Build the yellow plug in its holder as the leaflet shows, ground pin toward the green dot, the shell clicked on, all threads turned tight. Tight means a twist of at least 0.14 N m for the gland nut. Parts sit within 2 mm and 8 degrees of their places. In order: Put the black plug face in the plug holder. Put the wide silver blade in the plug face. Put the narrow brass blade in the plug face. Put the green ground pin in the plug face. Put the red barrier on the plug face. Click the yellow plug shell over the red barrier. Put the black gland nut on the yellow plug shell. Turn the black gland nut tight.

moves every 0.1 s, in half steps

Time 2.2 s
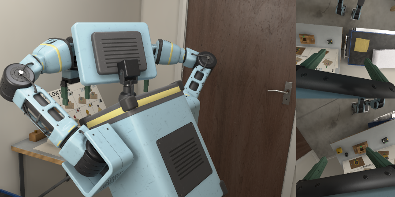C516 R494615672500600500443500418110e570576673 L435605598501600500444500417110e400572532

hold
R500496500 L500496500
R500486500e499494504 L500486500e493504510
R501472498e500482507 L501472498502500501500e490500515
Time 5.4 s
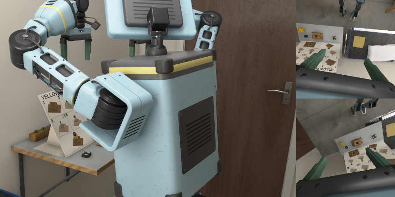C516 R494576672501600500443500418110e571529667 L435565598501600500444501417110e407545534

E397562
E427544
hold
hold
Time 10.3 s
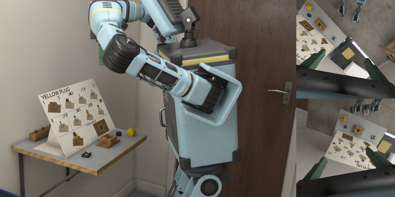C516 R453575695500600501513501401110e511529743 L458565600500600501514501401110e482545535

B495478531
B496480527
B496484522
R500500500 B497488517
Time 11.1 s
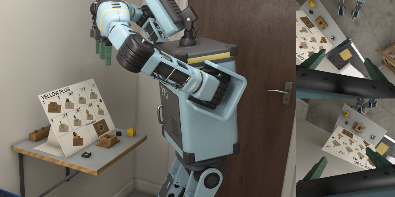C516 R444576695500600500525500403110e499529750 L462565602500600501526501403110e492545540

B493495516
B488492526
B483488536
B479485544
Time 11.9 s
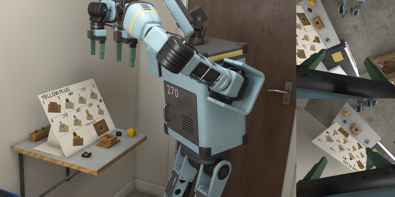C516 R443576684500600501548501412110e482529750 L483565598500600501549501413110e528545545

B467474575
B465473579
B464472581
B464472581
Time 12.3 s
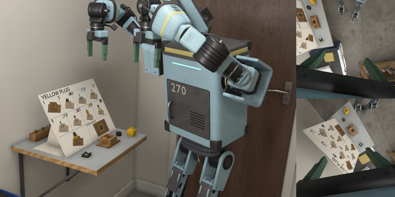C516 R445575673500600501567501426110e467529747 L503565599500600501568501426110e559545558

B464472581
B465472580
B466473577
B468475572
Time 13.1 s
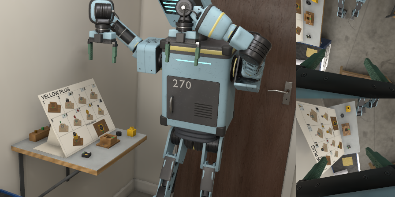C516 R453576657500600501591501459110e443529733 L536565612499600500591501460110e606545599

B482487539
B487490530
B491494521
B495497511
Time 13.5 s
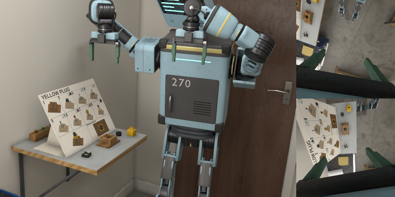C516 R456575654500600500595500469110e438529728 L544565618499600500595501470110e613545611

hold
hold
hold
hold
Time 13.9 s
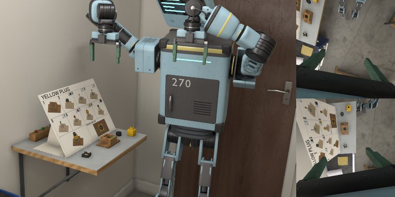C516 R456576653500600500595501470110e438529728 L545565618499600500596501471110e614545611

hold
R496514493500500500460
R490532485500500500460
R481556473500498500460
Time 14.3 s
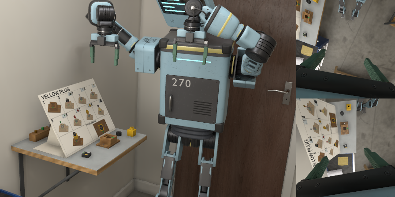C516 R456579651500600501595500470095e438530727 L545565619499600500596501471110e614545611

R475574465500498500460
R471594458500498500468
R470606454
R471614455
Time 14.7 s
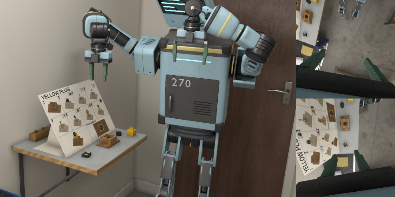C516 R450598643500600501596500472048e434534718 L545565619499600500596501471110e614545611

R471616458
R473616462497498500500
R474618464
R477618466
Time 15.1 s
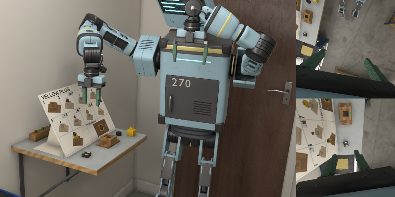C516 R445620636500600501596500473048e432542707 L545565618499600500596501471110e614545611

R480622469499498501500
R483622475
R486620478
R488612483
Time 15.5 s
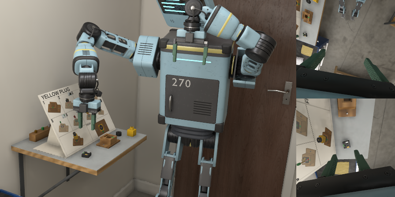C516 R441650629500600501596500474048e432552693 L545565618499600500596501471110e614545611

R493600490
R496576493
R499552496499500501500
R500526497
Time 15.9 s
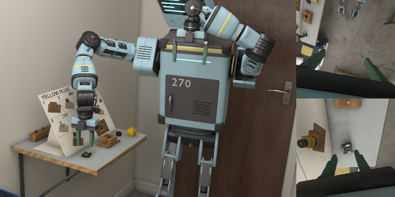C516 R440667628500600500596500474048e433561686 L545565618499600500596501471110e614545611

hold
hold
hold
R506504500
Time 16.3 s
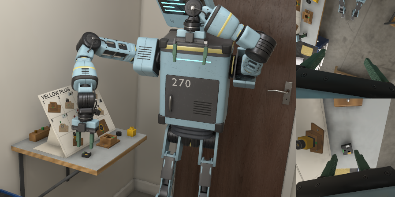C516 R440669628500600500596500474048e433561685 L545565619499600500596501471110e614545611

R511508500500498500500
R508522500
R503532500
R500534500
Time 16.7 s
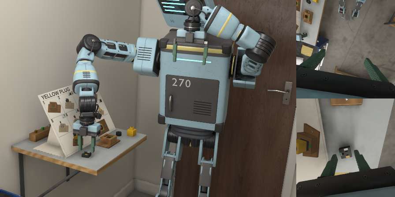C516 R441674628500600500597500475048e434563683 L545565618499600500596501471110e614545611

R500526500
R500518500
R500510500
hold
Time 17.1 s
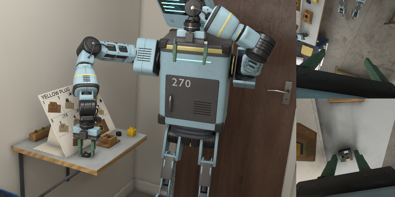C516 R442677628500600500597500474048e434566682 L545565619499600500596501471110e614545611

hold
hold
R500500500500500500476
hold
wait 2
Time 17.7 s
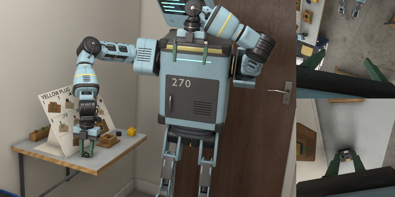C516 R442677628500600500597500474034e434566681 L545565618499600500596501471110e614545611

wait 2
R500494500
R500484500
R503470506500510500500
R507460513500530500500
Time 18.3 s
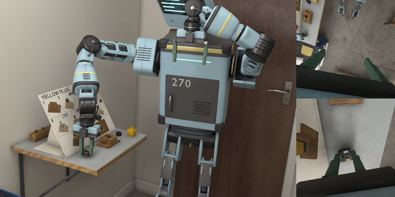C516 R442674628500600500596500472034e434563683 L545565618499600500596501471110e614545611

R512458522500556500500
R519464532500580500500
R522474538499594499500
R522480538499598499500
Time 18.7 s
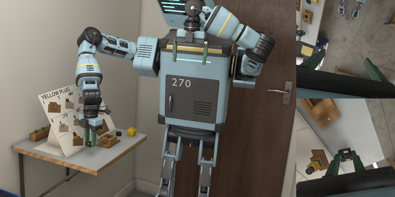C516 R445666634500600500574500433034e434554687 L545565619499600500596501471110e614545611

R522486538500598500500
R522488538500598500500
R520490539500600500500
R520492539499600499500
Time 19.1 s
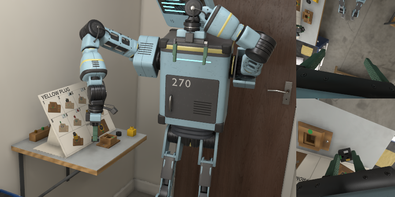C516 R450663643500600500500500400034e437545688 L545565618499600500596501471110e614545611

R520494539499598499500
R522496538499598499500
R520496536500596500500e532464484
R519498535500590500500e520474494
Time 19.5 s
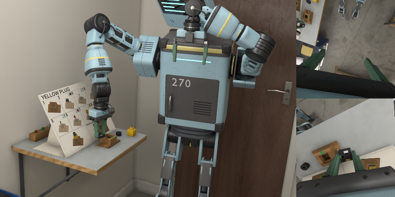C516 R454662651500600500434500425034e444537685 L545565619500600500596501471110e614545611

R519500532500586500500e508488500
R517502534500586500500e493498513
R517500534500584500500e471514536
R520502534499584499500e446536562
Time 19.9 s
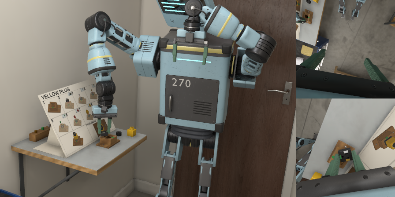C516 R458662658500600500404500471034e442536689 L545565618499600500596501471110e614545611

R520508536499588499500e428562583
R517508531499582499500e439562577
R513510527500570500500e467544543
R510510518500548500500e486522517
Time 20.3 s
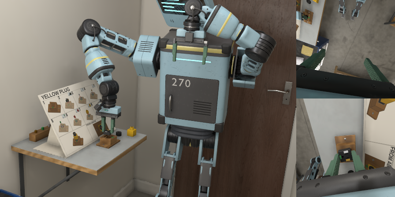C516 R461663665500600500405501531034e430548703 L544564619499600500596501471110e614545611

R507506507
R503500500500504500500
hold
hold
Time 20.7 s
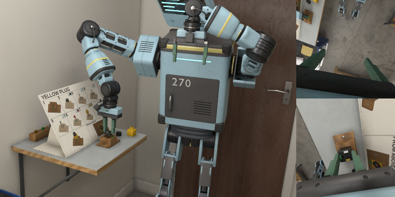C516 R463664666500600500411500545034e430549703 L545565618499600500596501471110e614545611

R499508501
R497520506501498499500
R497522506
R497516503
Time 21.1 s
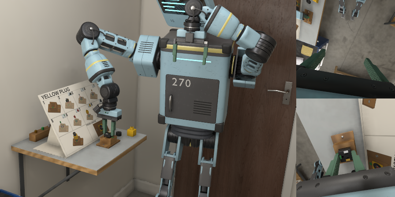C516 R462667667501600501410501545034e429551703 L545565618499600500596501471110e614545611

R499512501
R501512501
R501508501
hold
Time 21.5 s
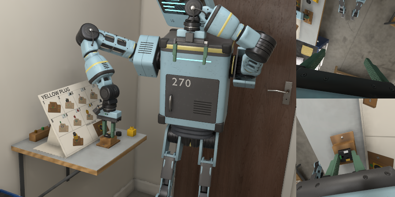C516 R462668667501600500410501544034e429552702 L545565619499600500596501471110e614545612

hold
hold
R500500500
hold
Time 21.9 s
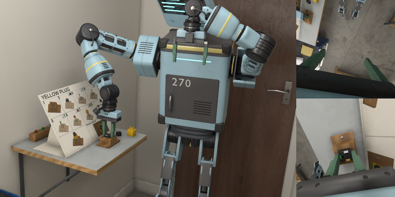C516 R462668667501600501410501545034e429552702 L545565618499600501596501471110e614545611

hold
hold
hold
R500500500500500500540
R500500500500500500540
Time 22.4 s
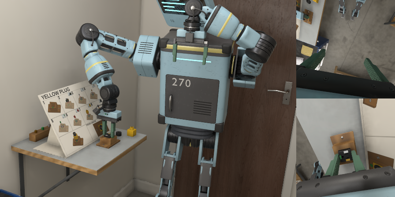C516 R462668667501600501410501544034e429552702 L545565619499600500596501471110e614545611

R500500500500500500540
R500500500500500500533
hold
hold
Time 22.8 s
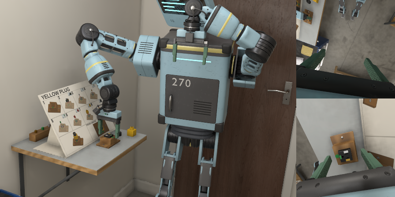C516 R462668667501600500410501545083e429552702 L545565619499600500596501471110e614545611

R500494500
R500484500
R499464501
R493438502
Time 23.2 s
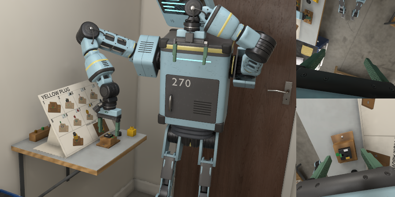C516 R462664667501600500410501544083e429549705 L545565618499600500596501471110e614545611

R483416500
R470404502500500497500e515444579
R459396502e518452587
R455392501e520462586
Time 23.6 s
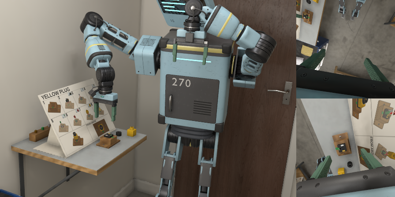C516 R455644667501600500410501545083e432538722 L545565619499600500596501471110e614545612

R453394499e519472578
R452394501
R448396502501502499500
R441398504
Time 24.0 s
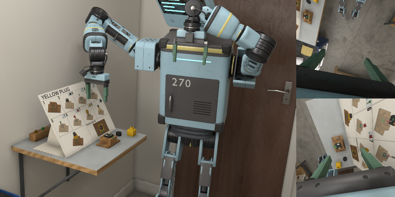C516 R446624667501600500411501545083e436533737 L545565618499600501596501471110e614545611

R431406505
R419416508
R408432511
R397448514
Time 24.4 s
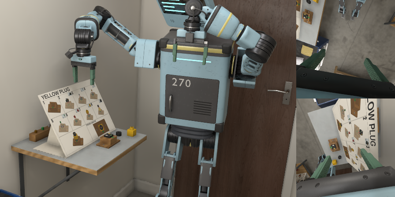C516 R428603669501600500411501545083e438533744 L545565619499600500596501471110e614545611

R391466517
R386482520
R384494521
R384504521
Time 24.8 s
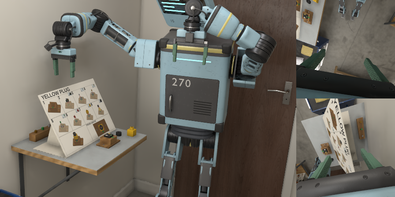C516 R407598672502600500411502546083e435537743 L545565619499600500596501471110e614545611

R396518518
R417542514
R444554509
R470552505
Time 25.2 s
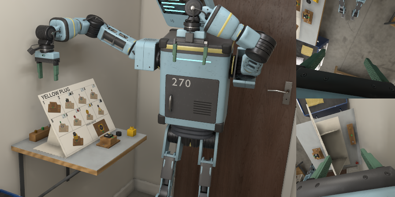C516 R386605676502600500411502546083e430544738 L544565618499600500596501471110e614545611

R490538502
R500520500
hold
hold
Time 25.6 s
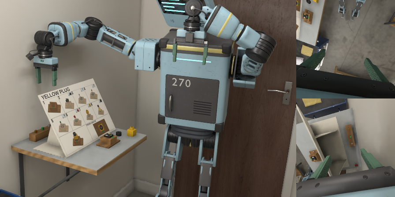C516 R385610676501600500411501546083e429547738 L545565619499600500596501471110e614545611

hold
R499518499
R499540499499500501500
R497568500
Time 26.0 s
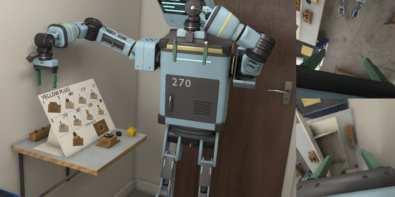C516 R384614676501600500411500546083e429548739 L545565618499600500596501471110e614545611

R497586500
R496598501
R494602500
R494602500500500503500
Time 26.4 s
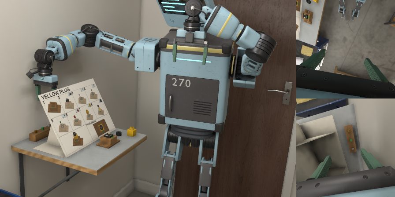C516 R384631676501600500411501546083e425557738 L545565619499600500596501471110e614545611

R493600502
R494594503e488546486 Le500502500
R493588504e491538480 Le500502500
R493572502
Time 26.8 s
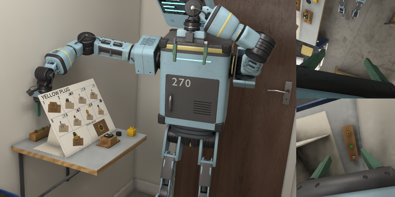C516 R382652677500600500411500545083e423567735 L545565619499600500596501471110e614545611

R496558501
R497534500
hold
hold
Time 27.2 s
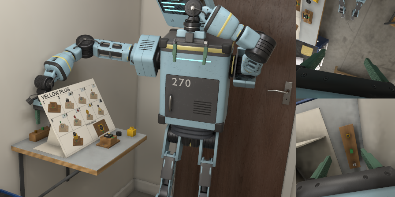C516 R382663677500600500411500545083e422569731 L545565618499600500596501471110e613545611

hold
R500512500
R500524500500498500500
R499530501
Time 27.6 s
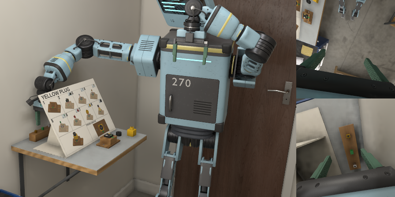C516 R382665677500600500411500545083e422570730 L545565619499600500596501471110e614545611

R500532500
R500530500
R500524500
R500516500
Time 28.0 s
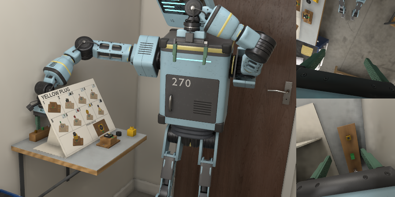C516 R382672677500600500411500545083e422571726 L545565618499600500596501471110e613545611

R500508500
R500504500
hold
hold
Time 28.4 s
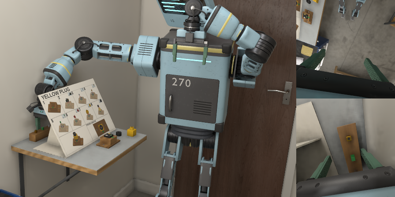C516 R382673677500600500411500545083e422572726 L545565619499600500596501471110e613545611

R500500500500500500497
hold
R500500500500500500497
hold
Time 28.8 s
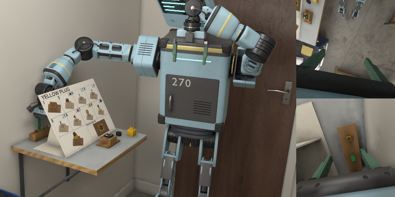C516 R382673677500600500410500545078e422572726 L545565619499600500596501471110e614545611

R500500500500500500497
hold
R500500500500500500497
hold
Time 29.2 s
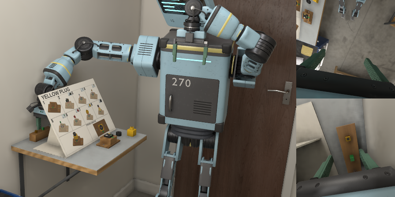C516 R382673677500600500410500545072e422572726 L545565619499600500596501471110e614545611

R500500500500500500497
hold
R500500500500500500497
hold
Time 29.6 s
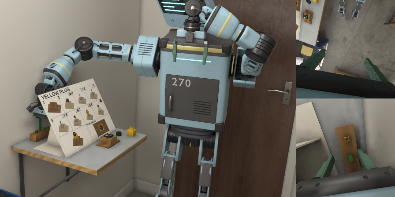C516 R382673677500600500411500545066e422572726 L545565619499600500596501471110e614545611

R500500500500500500497
hold
R500500500500500500497
hold
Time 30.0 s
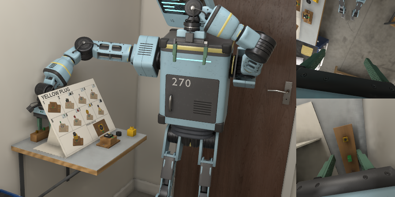C516 R382673677500600500411500545060e422572726 L545565619499600500596501471110e614545611

R500500500500500500497
hold
R500500500500500500497
hold
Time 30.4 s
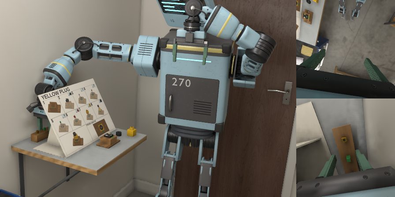C516 R382673677500600500411500545054e422572726 L545565619499600500596501471110e614545611

R500500500500500500497
hold
R500500500500500500497
hold
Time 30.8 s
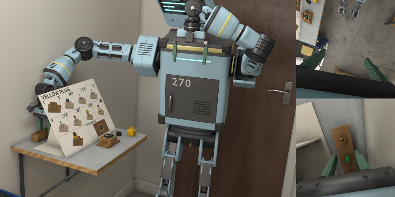C516 R382673677500600500411500545048e422572726 L545565619499600500596501471110e614545611

R500500500500500500497
hold
hold
hold
R499490501
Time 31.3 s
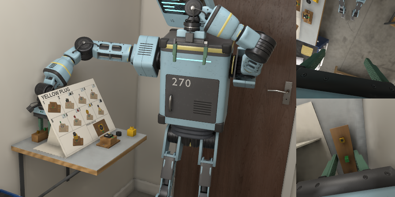C516 R382673677500600500410500545045e422572726 L545565618499600500596501471110e614545611

R500480506
R506476517501500499497
R513480530e502526566
R516488532e510578593
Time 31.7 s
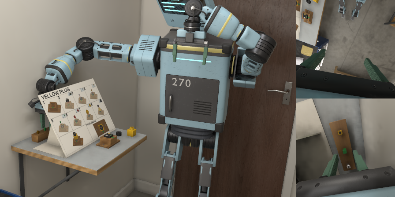C516 R383668681500600500411500545042e422573734 L545565618499600500596501471110e613545611

R517500522e520622586
R514504517e521602556
R512506517e516560532
R512504522e513534527
